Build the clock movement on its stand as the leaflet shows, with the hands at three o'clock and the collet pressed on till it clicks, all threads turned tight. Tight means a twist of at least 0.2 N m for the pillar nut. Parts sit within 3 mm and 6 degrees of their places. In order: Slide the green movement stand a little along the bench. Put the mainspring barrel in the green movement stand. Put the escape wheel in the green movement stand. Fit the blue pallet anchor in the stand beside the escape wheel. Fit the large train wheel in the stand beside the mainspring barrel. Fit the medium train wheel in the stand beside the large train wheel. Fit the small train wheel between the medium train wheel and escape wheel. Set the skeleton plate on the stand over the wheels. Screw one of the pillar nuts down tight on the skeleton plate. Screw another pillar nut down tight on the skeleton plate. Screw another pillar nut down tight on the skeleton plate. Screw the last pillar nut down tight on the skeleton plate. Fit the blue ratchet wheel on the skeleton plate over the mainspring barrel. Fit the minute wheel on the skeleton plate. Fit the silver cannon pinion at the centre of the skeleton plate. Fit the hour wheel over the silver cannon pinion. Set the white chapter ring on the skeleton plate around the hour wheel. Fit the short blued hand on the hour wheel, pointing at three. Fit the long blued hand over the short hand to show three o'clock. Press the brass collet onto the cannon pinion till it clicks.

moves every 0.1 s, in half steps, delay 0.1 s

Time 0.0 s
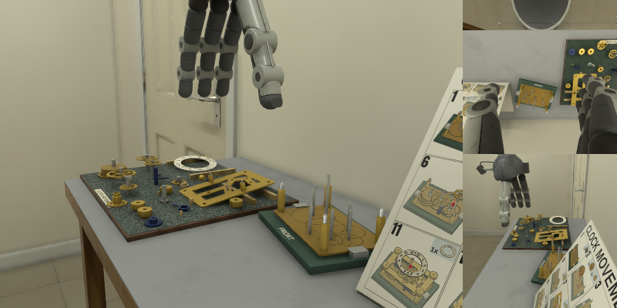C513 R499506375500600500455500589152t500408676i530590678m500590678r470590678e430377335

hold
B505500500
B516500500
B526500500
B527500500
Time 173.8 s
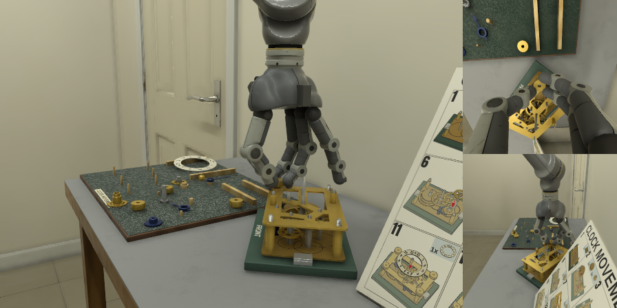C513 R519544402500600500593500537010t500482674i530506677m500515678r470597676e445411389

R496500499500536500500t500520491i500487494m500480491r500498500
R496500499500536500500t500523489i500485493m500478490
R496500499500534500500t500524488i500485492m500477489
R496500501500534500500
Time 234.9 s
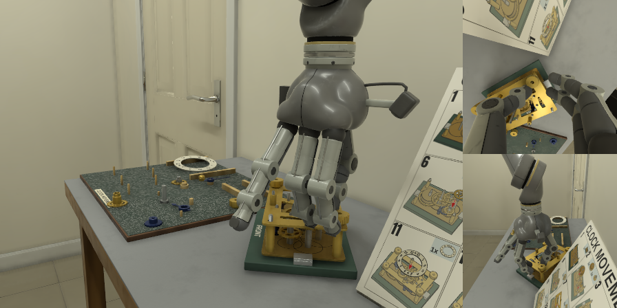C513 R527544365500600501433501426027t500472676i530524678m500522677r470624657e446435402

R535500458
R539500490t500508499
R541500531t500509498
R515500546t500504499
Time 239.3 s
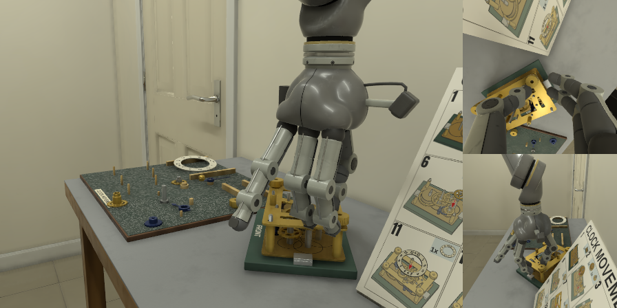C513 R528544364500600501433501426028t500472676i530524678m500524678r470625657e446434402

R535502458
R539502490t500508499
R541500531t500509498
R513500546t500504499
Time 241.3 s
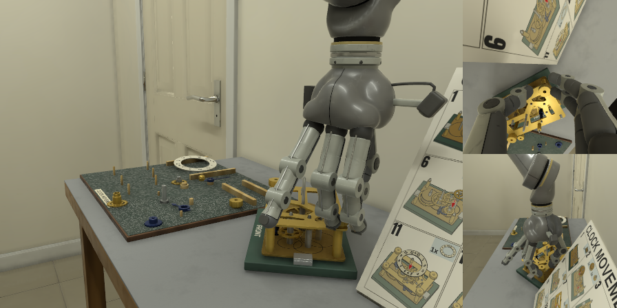C513 R534544367500600500433500426033t500475676i530524678m500531679r470625657e449437401

R482502480m500492498
R488500479m500496499
Rm500501500
hold
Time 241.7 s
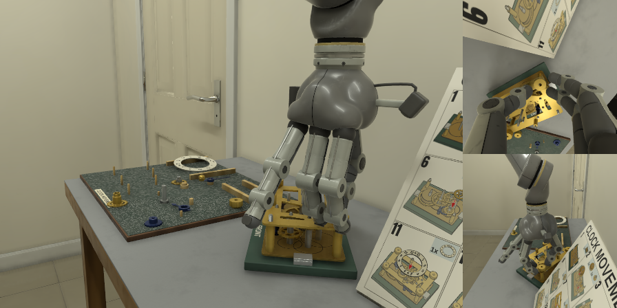C513 R531544367500600500433500426024t500474676i530524678m500522677r470625657e447435402

Rm500502501
hold
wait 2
Rt500505500i500495500m500495500
R500502500
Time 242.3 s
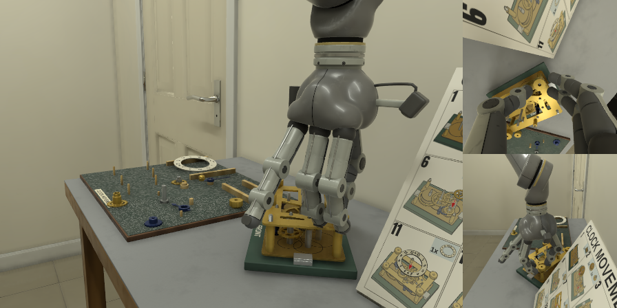C513 R531544366500600500433500426027t500474676i530524678m500524678r470625657e447435402

Ri500495500m500494500
Rt500505500i500494500m500494500
Rt500504500i500495500m500494500
Rt500499500i500494500m500494500
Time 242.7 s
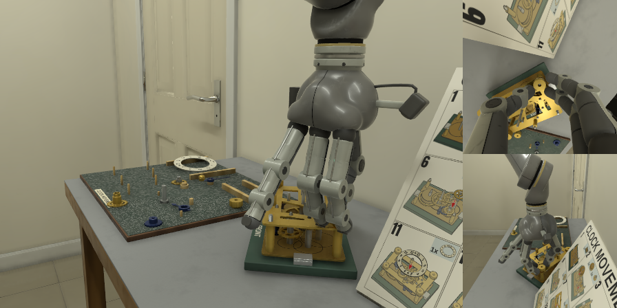C513 R531544366500600500433500426016t500479676i530518678m500518678r470625657e447436402

Rt500499500i500494500m500494500
Ri500494500m500499500
Ri500494500m500500499
Rt500506498i500496498m500494497r500499501
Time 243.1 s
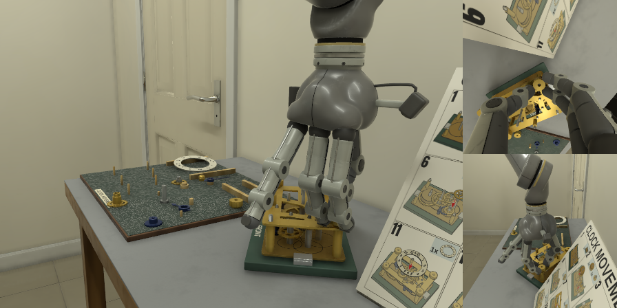C513 R531544366500600500433500426012t500478676i530512679m500514679r470625657e447436402

Rt500516494i500489494m500485494r500495505
Rt500524489i500482491m500479491r500493506
Rt500526487i500479489m500477489r500492506
Rr500491507
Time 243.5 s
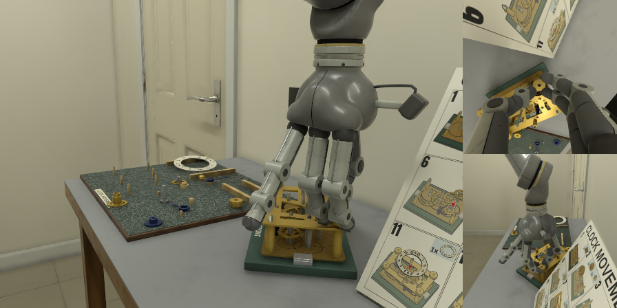C513 R530544366500600500433500426006t500482675i530510678m500512678r470620661e447436402

Ri500478489r500494504
Rt500523489m500479490r500497502
hold
hold
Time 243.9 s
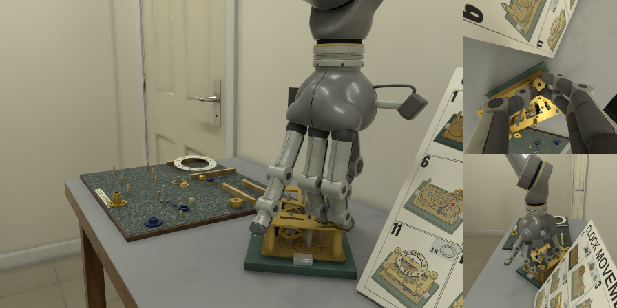C513 R530544367500600500433500426003t500484674i530510678m500511677r470606671e447436402

R504498501500514500500
R504498501500528500500e498524510
R506500501500534500500r500502498
R506500501498536500500
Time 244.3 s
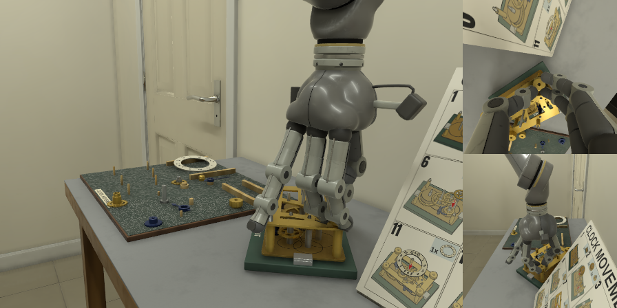C513 R531544367500600500426500433003t500484674i530510678m500510677r470606672e447438403

R504500501498536500500
R504500499500536500500
R506498499500536500500
R504500499500536500500
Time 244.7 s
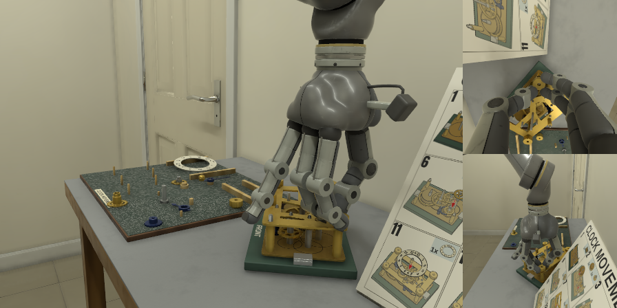C513 R531544368500600500411500455003t500484674i530510678m500510677r470602674e446442404

R505500497500536500500
R505500497500536500500
R505500497500538500500
R505500497498538500500
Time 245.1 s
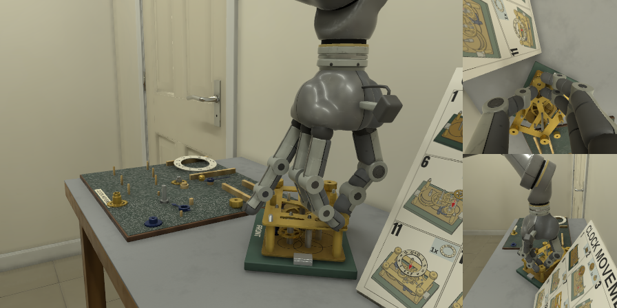C513 R532544368500600501401500484003t500484674i530510677m500510677r470602674e446446406

R505500497498536500500
R503500495500534500500
R501500494500524502500
hold
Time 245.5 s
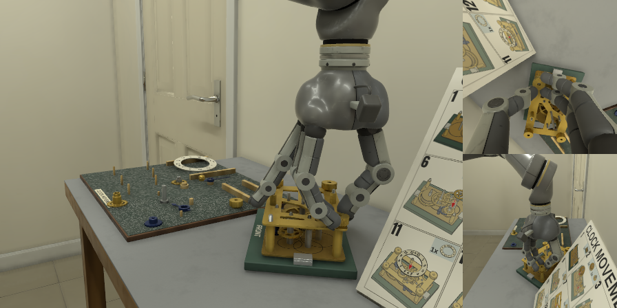C513 R533544368501600500400501506003t500484674i530509677m500510677r470602674e445449406

hold
R499498494500502500500t500517492i500484492m500485493r500505497
R499496494t500506498i500494498m500495498r500502499
R499494494t500499500i500501500m500501500r500501500
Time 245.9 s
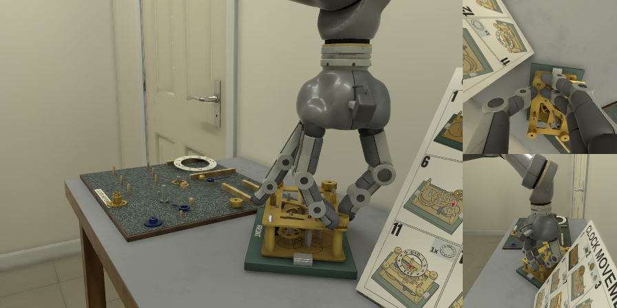C513 R533544368500600500400500509003t500484674i530509677m500510677r470602674e446449406

R499494494498500500500t500498500i500502500m500502500
R497494493498488500500t500497499i500503499m500502499
R497494495500474500500t500497499i500504499m500503499r500498501
R497498495500468502500t500489501i500514500m500512500r500511493
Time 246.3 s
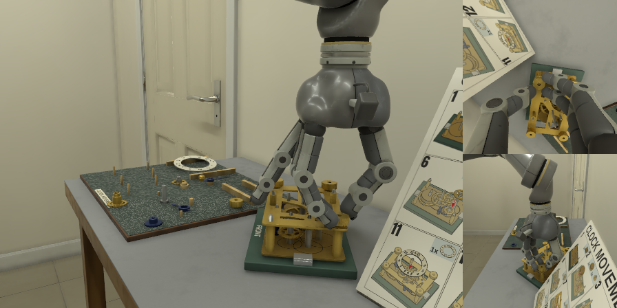C513 R533544368501600500400501505009t500481674i530512678m500514678r470602674e445448406

R496500497500466502500t500489502i500512501r500514491e498486498
R496500501500464500500t500493502
R496500499500466500500t500499501i500503500r500507495
R496498497500466500500r500505496
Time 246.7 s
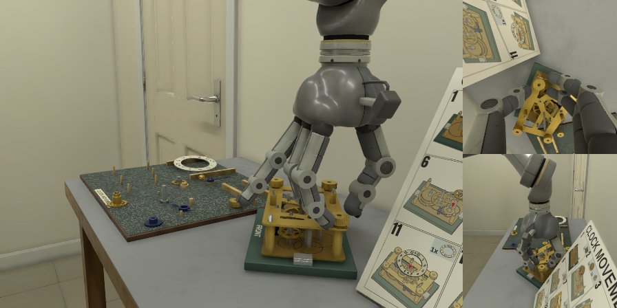C513 R532543368500600500402500479030t500471676i530524678m500524678r470613667e446445405

R496500499500466500500r500505496
R496500499500466500500r500507494
R496500497500466500500r500507494
R499498496500466500500
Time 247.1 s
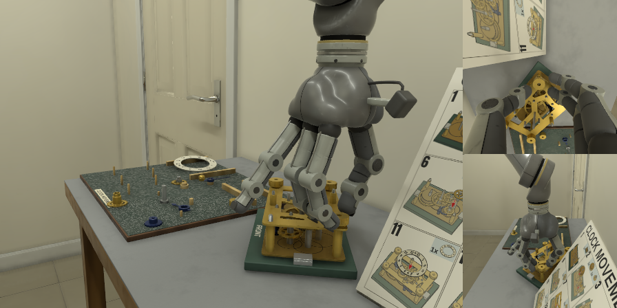C513 R531543367500600500413500451030t500472676i530525678m500525678r470621661e446439403

R498498498500466500500
R496500497500464500500r500501499e499486496
R496502497500468500500
R498502498500482500500
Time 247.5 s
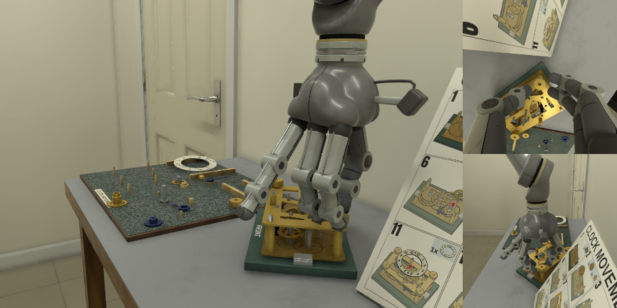C513 R531543367500600500427500432030t500472676i530525678m500525678r470624657e447436402

R500504500500494500500
Rr500502498
hold
R500500500
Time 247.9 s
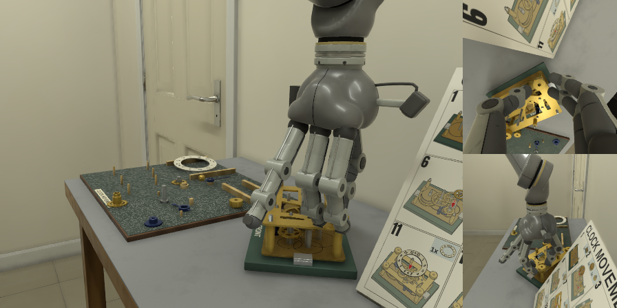C513 R531544366500600500433500426030t500472676i530525678m500525678r470623659e447436402

hold
Rr500503497
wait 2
R500500498t500505500i500495500m500495500r500502498
R502500498
R502502498t500505500i500495500
Rt500505500i500495500m500495500
